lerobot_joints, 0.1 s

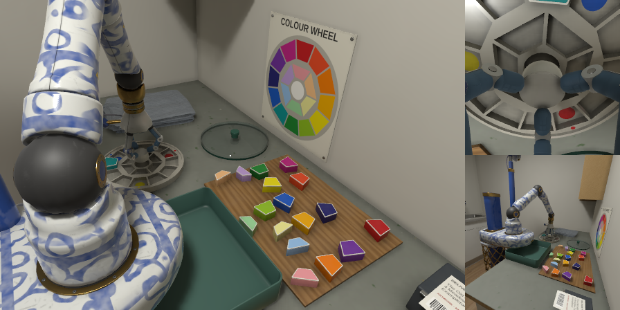R joints -65 45 -2 101 4 35 18, 271 427 59, -1 1 -100, 75 66 -1, 39, tips 0 -28 133, 23 14 133, -24 14 132. Torso joints 583. Base. Camera 71 -413 614, 45 69 -56, 85 -53 3
{"j1.pos": -65.2, "j2.pos": 44.9, "j3.pos": -2.5, "j4.pos": 100.6, "j5.pos": 4.5, "j6.pos": 34.6, "j7.pos": 18.1, "grip.pos": 28, "thumb_x.pos": 0.0, "thumb_y.pos": -27.8, "thumb_z.pos": 132.5, "index_x.pos": 23.4, "index_y.pos": 13.7, "index_z.pos": 132.6, "middle_x.pos": -23.9, "middle_y.pos": 14.0, "middle_z.pos": 132.3, "t1.pos": 583.0, "forward.pos": 0.0, "left.pos": 0.0, "turn_left.pos": 0.0}

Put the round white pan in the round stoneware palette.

{"j1.pos": -65.1, "j2.pos": 45.0, "j3.pos": -2.4, "j4.pos": 100.7, "j5.pos": 4.5, "j6.pos": 34.3, "j7.pos": 18.0, "grip.pos": 17, "thumb_x.pos": 0.0, "thumb_y.pos": -22.0, "thumb_z.pos": 129.7, "index_x.pos": 17.0, "index_y.pos": 10.0, "index_z.pos": 129.1, "middle_x.pos": -17.5, "middle_y.pos": 10.4, "middle_z.pos": 128.8, "t1.pos": 583.0, "forward.pos": 0.0, "left.pos": 0.2, "turn_left.pos": 0.0}
